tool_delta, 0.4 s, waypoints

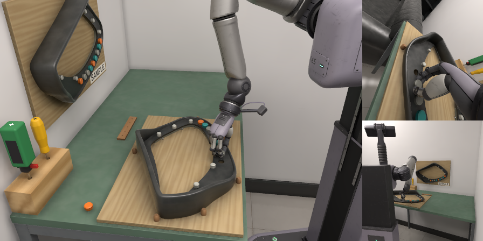R 111 545 777, 0 100 0, -64 0 -76, 15, tips 12 24 104, 20 51 106, 6 52 105, -8 36 47. Base. Camera 583, -1 49 87, 100 1 0

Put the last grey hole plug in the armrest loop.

R500499500500500500507t500496500i500504500m500504500r500500500 B500500500
